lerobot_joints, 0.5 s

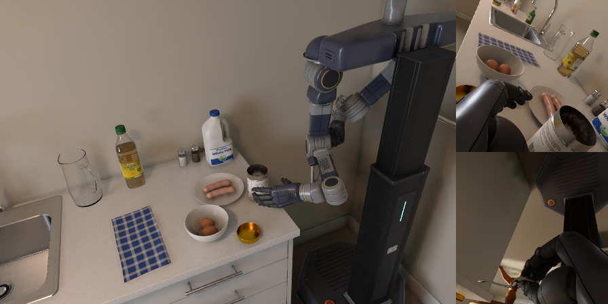R joints -76 49 118 84 -28 -115 30, 241 48 32, -56 83 1, -10 -5 -99, 0, tips 15 40 122, 23 53 124, 6 47 124, -10 43 56, -22 42 51. L joints 85 -2 70 93 72 -111 -20, 13 446 112, 91 7 -40, 8 -100 0, 96, tips 15 12 123, 22 -104 125, 4 -106 125, -12 -107 122, -28 -103 103. Torso joints 741. Camera -809 856 877, 79 -26 -55, -36 -93 -8
{"right_j1.pos": -75.7, "right_j2.pos": 49.0, "right_j3.pos": 118.4, "right_j4.pos": 83.5, "right_j5.pos": -27.6, "right_j6.pos": -115.1, "right_j7.pos": 30.0, "right_grip.pos": 0, "right_thumb_x.pos": 15.0, "right_thumb_y.pos": 40.0, "right_thumb_z.pos": 122.5, "right_index_x.pos": 22.9, "right_index_y.pos": 53.3, "right_index_z.pos": 124.3, "right_middle_x.pos": 5.6, "right_middle_y.pos": 47.1, "right_middle_z.pos": 123.6, "right_ring_x.pos": -10.3, "right_ring_y.pos": 43.0, "right_ring_z.pos": 55.9, "right_little_x.pos": -21.9, "right_little_y.pos": 41.8, "right_little_z.pos": 50.8, "left_j1.pos": 85.3, "left_j2.pos": -2.0, "left_j3.pos": 70.0, "left_j4.pos": 92.8, "left_j5.pos": 72.5, "left_j6.pos": -110.9, "left_j7.pos": -19.9, "left_grip.pos": 100, "left_thumb_x.pos": 15.4, "left_thumb_y.pos": 12.2, "left_thumb_z.pos": 122.6, "left_index_x.pos": 21.5, "left_index_y.pos": -104.3, "left_index_z.pos": 124.7, "left_middle_x.pos": 4.3, "left_middle_y.pos": -105.9, "left_middle_z.pos": 125.4, "left_ring_x.pos": -12.5, "left_ring_y.pos": -107.1, "left_ring_z.pos": 121.7, "left_little_x.pos": -27.7, "left_little_y.pos": -103.2, "left_little_z.pos": 102.9, "t1.pos": 740.8}

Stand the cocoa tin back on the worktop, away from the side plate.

{"right_j1.pos": -62.2, "right_j2.pos": 52.6, "right_j3.pos": 126.6, "right_j4.pos": 87.1, "right_j5.pos": -42.1, "right_j6.pos": -115.2, "right_j7.pos": 17.1, "right_grip.pos": 0, "right_thumb_x.pos": 12.0, "right_thumb_y.pos": 60.0, "right_thumb_z.pos": 113.5, "right_index_x.pos": 21.3, "right_index_y.pos": 45.6, "right_index_z.pos": 120.9, "right_middle_x.pos": 4.6, "right_middle_y.pos": 34.0, "right_middle_z.pos": 114.7, "right_ring_x.pos": -10.4, "right_ring_y.pos": 43.2, "right_ring_z.pos": 55.8, "right_little_x.pos": -21.4, "right_little_y.pos": 41.8, "right_little_z.pos": 50.7, "left_j1.pos": 83.9, "left_j2.pos": -7.7, "left_j3.pos": 64.8, "left_j4.pos": 92.3, "left_j5.pos": 77.3, "left_j6.pos": -103.7, "left_j7.pos": -20.6, "left_grip.pos": 100, "left_thumb_x.pos": 15.3, "left_thumb_y.pos": 12.3, "left_thumb_z.pos": 122.6, "left_index_x.pos": 21.6, "left_index_y.pos": -106.2, "left_index_z.pos": 124.5, "left_middle_x.pos": 4.4, "left_middle_y.pos": -106.1, "left_middle_z.pos": 125.4, "left_ring_x.pos": -12.4, "left_ring_y.pos": -107.2, "left_ring_z.pos": 121.5, "left_little_x.pos": -28.0, "left_little_y.pos": -104.4, "left_little_z.pos": 101.8, "t1.pos": 740.8}
